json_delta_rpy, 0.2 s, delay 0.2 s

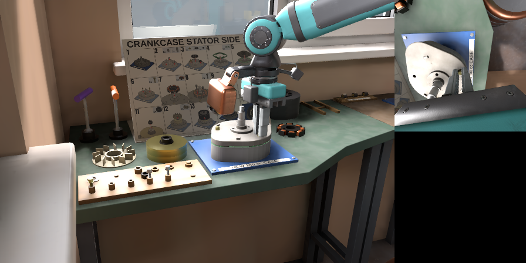R 579 -144 79, 0 1 -100, -59 80 1, 9. Base. Camera 611 690 396, 14 -92 -36, -99 -14 -1

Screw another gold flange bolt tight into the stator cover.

{"arm": {"position": {"x": -0.2, "y": 0.4, "z": -0.1}, "rotation": {"roll": -0.1, "pitch": 0.1, "yaw": -23.5}, "grip": 0.00}}
